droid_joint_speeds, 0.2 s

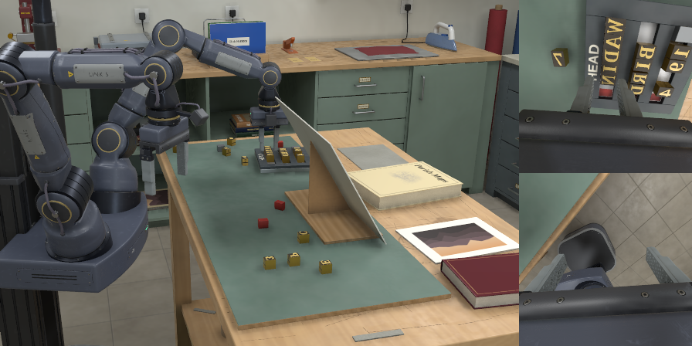R joints 1 -5 -4 90 -20 93 14, 341 -350 1094, -1 0 -100, -35 -94 0, 110. L joints 0 26 -14 82 -15 69 95, 500 344 936, 0 1 -100, 98 21 0, 31. Torso joints 435. Base. Camera 636 -1589 1587, -8 93 -36, 100 9 0

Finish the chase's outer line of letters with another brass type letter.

[0.00, 0.00, 0.00, 0.00, 0.00, 0.00, 0.00, 0.00, -0.06, -0.52, -0.19, 0.58, -0.05, -0.10, 0.47, 0.63, 0.000, 0.000, 0.000, 0.00]
